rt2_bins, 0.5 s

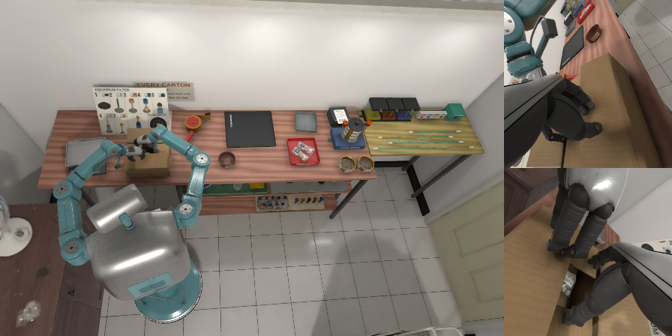R 630 -148 108, 7 -2 -100, 55 84 2, 96, tips 16 -8 123, 21 106 124, 4 107 125. L 560 -87 134, 14 2 -99, -12 99 0, 26, tips 15 -26 124, 22 -67 125, 4 -66 124. Base. Camera -483 -190 1734, 42 -26 -87, -38 -92 10

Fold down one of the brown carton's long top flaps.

0 128 128 128 128 128 128 0 128 128 128 128 128 128 128 127 129 130 127 115 127 130 129 187 127 127 128 128 127 129 128 129 128 128 128 128
